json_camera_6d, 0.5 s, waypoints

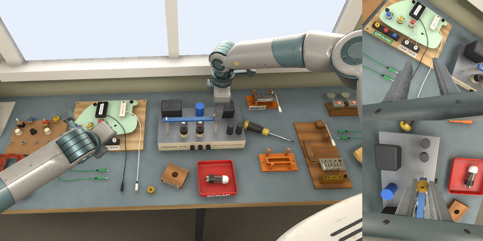R 129 -20 1012, 3 61 79, -4 79 -61, 24. L -240 61 928, 2 0 100, 75 -66 -1, 44. Base. Camera 957, -3 -61 -79
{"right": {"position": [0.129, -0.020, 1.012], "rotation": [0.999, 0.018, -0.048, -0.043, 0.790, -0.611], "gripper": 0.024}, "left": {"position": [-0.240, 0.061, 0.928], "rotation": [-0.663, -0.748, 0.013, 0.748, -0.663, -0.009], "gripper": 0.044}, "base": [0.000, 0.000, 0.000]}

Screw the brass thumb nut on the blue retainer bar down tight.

{"right": {"position": [0.128, -0.020, 1.012], "rotation": [0.999, 0.019, -0.050, -0.046, 0.790, -0.612], "gripper": 0.039}, "left": {"position": [-0.240, 0.061, 0.929], "rotation": [-0.663, -0.748, 0.013, 0.748, -0.663, -0.010], "gripper": 0.044}, "base": [0.000, 0.000, 0.001]}
